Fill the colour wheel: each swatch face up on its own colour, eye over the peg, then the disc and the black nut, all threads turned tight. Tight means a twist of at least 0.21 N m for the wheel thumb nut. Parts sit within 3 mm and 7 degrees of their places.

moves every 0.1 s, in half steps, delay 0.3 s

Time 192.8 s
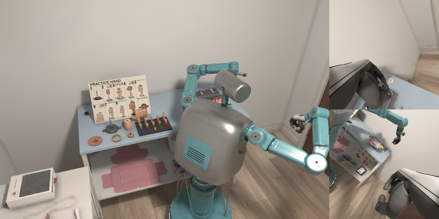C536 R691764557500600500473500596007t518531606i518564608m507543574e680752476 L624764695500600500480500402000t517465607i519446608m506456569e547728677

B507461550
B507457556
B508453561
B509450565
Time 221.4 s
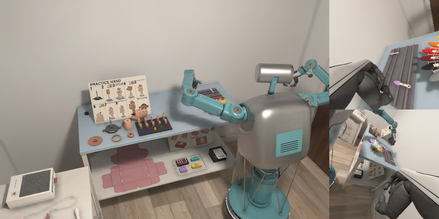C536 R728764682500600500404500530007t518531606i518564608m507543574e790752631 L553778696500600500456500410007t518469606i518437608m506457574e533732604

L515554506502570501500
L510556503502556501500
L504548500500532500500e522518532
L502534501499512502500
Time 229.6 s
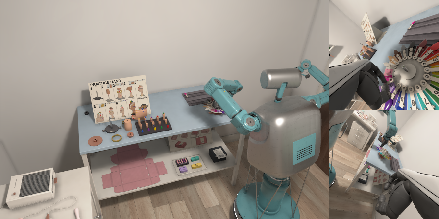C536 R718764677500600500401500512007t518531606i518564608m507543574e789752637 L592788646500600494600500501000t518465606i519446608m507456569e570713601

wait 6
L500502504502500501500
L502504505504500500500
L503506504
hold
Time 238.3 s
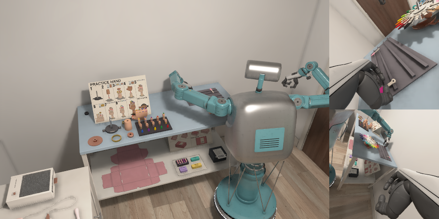C536 R726764679500600500411500546007t518531606i518564608m507543574e779752617 L539800716501600500407501463007t518469606i518437608m507456574e523746641

hold
L498500499
hold
hold
Lt500495500i500505500
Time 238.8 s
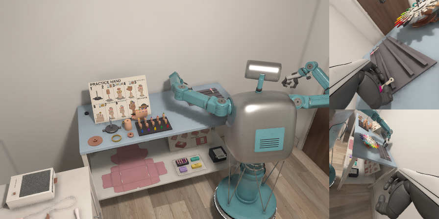C536 R726764679500600500411500546007t518531606i518564608m507543574e779752617 L539802716500600500407501463007t518469606i518437608m507456574e523747641

hold
Li500506500
Li501506500
Lt500499500i501506500
Lt500499500i501506499
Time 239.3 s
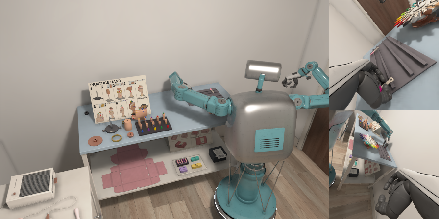C536 R726764679500600500411500546007t518531606i518564608m507543574e779752617 L539802716501600500407501463001t518465606i518441608m507456574e523747641

Lt500502500i500501499
Lt500500498i500502498m500500498
L500494500m500500497
L500480500t500498499i500503499m500500497
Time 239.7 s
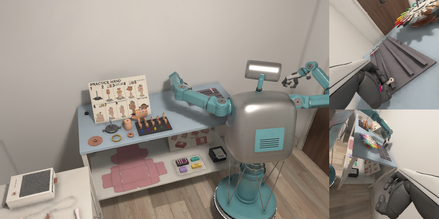C536 R726764679500600500411500546007t518531606i518564608m507543574e779752617 L539802716501600500407501463000t517465607i519446609m507456574e523747641

L504460502501492498500m500500497
L507440504501478498500m500500497
L520430506500460500500
L535432507499444502500e479458458
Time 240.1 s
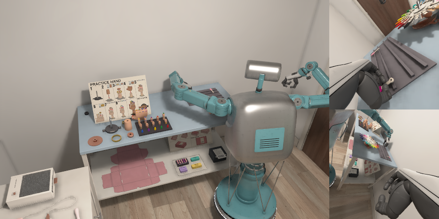C536 R726764679500600500411500546007t518531606i518564608m507543574e779752617 L539799716501600500407501462000t517466606i519447608m507456572e523746641

L554438512500434500500e485454463
L571438516500430500500e496454478
L583438518501432498500e508448497
L591438520501436498500e526438515
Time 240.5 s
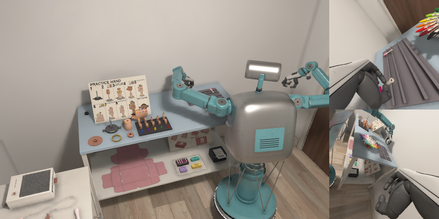C536 R726764679500600500411500546007t518531606i518564608m507543574e779752617 L545785718500600500424500434000t517466607i519447608m507456569e519740635

L596442520499442497500
L596446522499446497500
L584456520501456498500
L561468513500470500500
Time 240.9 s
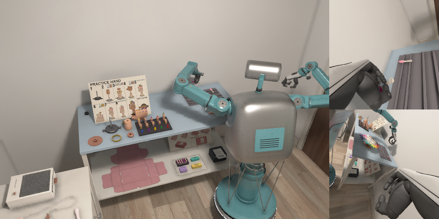C536 R726764679500600500411500546007t518531606i518564608m507543574e779752617 L563772722500600501463500407000t517466607i519447608m507456569e521728633

L535484507500482500500
hold
hold
L500500500
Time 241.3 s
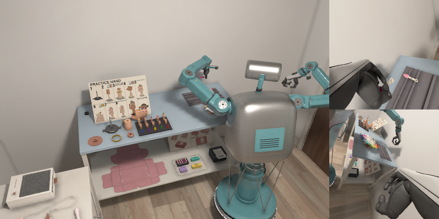C536 R726764679500600500411500546007t518531606i518564608m507543574e779752617 L578764725500600500490500400000t517466607i519447608m507456569e531717641

hold
B495499505
B483497520
B468495537
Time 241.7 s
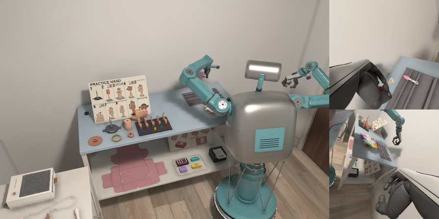C536 R726764679500600500411500546007t518531606i518564608m507543574e779752617 L579764725500600500492500400000t517466607i519447608m507456569e533716642

B458494549
B456493551
B464494543
B478497526
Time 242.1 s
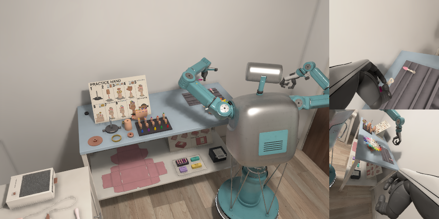C536 R720764676500600500408500539007t518531606i518564608m507543574e778752618 L570764710500600500500500400000t517466607i519447608m507456569e531716629

hold
hold
hold
hold
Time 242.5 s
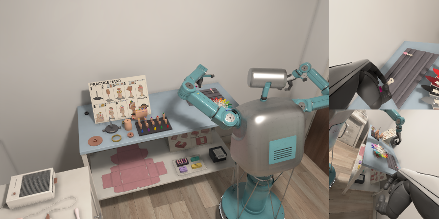C536 R712764669500600501404500529007t518531606i518564608m507543574e775752619 L559764687500600501511501401000t517466607i519447608m507456569e528716598

hold
hold
hold
hold
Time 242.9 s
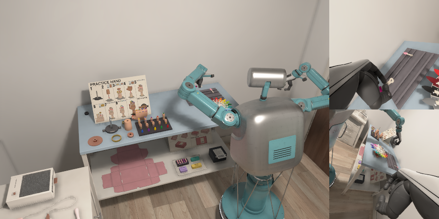C536 R712764670500600500404500529007t518531606i518564608m507543574e775752619 L559764689500600500510500401000t517466607i519447608m507456569e528716599

L511504483500492500500
L526510462500482500500
L545518433500468500500
L558524413500456500500e512468486
L565528403499446502500e527458500
